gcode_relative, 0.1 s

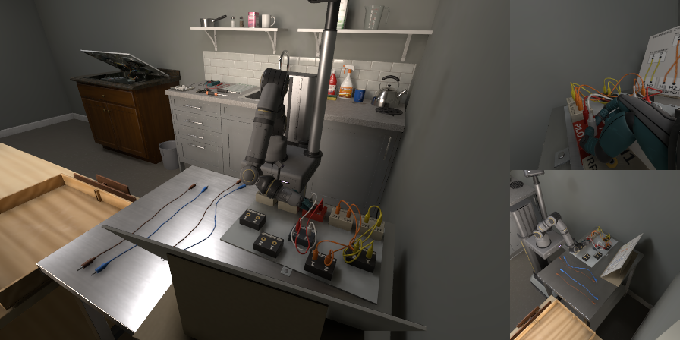R 367 282 136, -52 66 -54, 68 70 20, 1, tips 19 29 90, 16 47 91, 5 38 53. Base. Camera 1020 419 621, -77 -41 -49, -47 88 1

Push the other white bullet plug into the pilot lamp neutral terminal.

G91 G1 X0.0 Y-0.1 Z-0.6 A0.0 B0.0 C0.0 S0.0
M100 (thumb) 1.2 0.1 0.0
